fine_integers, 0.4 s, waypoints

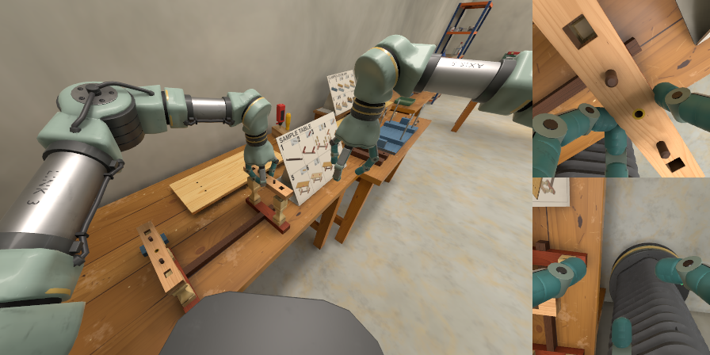R 516 -172 289, 6 1 -100, -91 -42 -6, 62, tips 0 -39 147, 33 19 146, -33 20 147. L 566 55 192, 7 -9 -99, 71 -70 11, 24, tips 0 36 146, 2 -10 142, -8 -10 141. Base. Head 5 39. Camera 112 6 577, 77 6 -64, 8 -100 0
51609,-17183,28946,-26137,16741,-739,6184,0,-3945,14666,3329,1926,14627,-3336,1991,14664,56559,5546,19234,28016,11698,424,2381,0,3593,14583,229,-1035,14236,-830,-1025,14101,0,0,0,814,6833

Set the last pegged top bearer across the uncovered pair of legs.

51615,-17280,28930,-26037,16680,-876,6167,0,-3927,14664,3351,1928,14625,-3262,2001,14587,56559,5546,18634,27913,11825,601,888,0,779,13470,-1555,977,12392,762,483,12750,12,24,-8,819,6832
